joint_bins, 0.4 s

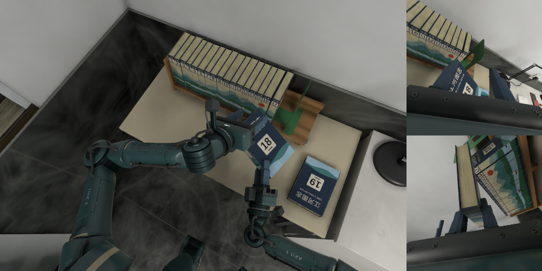R joints 61 20 -108 103 -48 -76 43, 501 35 965, 93 35 13, -1 40 -92, 25. L joints 61 41 -53 122 29 -76 -102, 554 122 1120, 87 -22 -45, -3 -92 40, 62. Torso joints 417. Base. Camera 262 58 1695, 30 24 -92, 49 -87 -7

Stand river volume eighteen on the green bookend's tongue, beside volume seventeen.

135 144 155 127 118 145 201 0 139 125 161 125 199 118 144 143 128 128 128 128
